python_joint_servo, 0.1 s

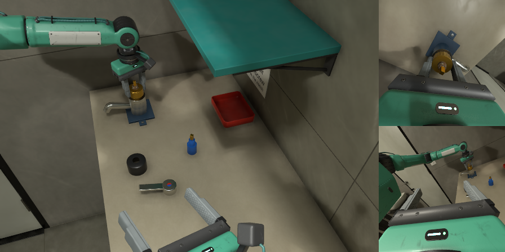R joints 13 33 -19 124 -71 62 -35, 428 -65 331, -5 100 -7, 94 2 -33, 110. L joints 55 57 -66 76 73 -80 112, 625 490 99, 0 0 -100, -100 -10 0, 48. Torso joints 797. Base. Camera 330 -306 773, 37 59 -72, 84 -55 -1
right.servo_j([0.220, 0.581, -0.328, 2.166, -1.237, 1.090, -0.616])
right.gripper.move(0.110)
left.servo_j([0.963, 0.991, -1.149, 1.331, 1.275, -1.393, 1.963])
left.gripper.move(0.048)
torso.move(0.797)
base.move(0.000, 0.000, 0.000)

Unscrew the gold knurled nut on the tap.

right.servo_j([0.222, 0.581, -0.328, 2.166, -1.237, 1.090, -0.614])
left.servo_j([0.946, 0.982, -1.118, 1.327, 1.264, -1.418, 2.456])
left.gripper.move(0.038)
